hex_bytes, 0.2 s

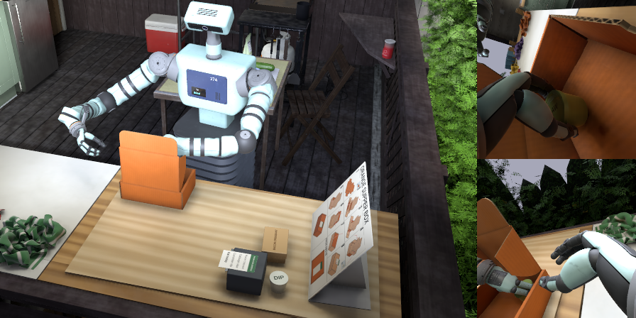R -486 1086 1637, 90 38 -21, -23 0 -97, 33, tips 13 16 105, 17 63 106, 4 62 105. L -328 1216 1580, -8 94 -33, 97 -1 -24, 50, tips 12 -5 105, 17 -67 105, 3 -67 106. Base. Camera 1263, 2 56 83, 100 -4 0

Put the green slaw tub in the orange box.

80080080080080080095E8008008008008008008008008007ED7FE81C8008008006507F48B680C80178C80D7FF7B380D800800800
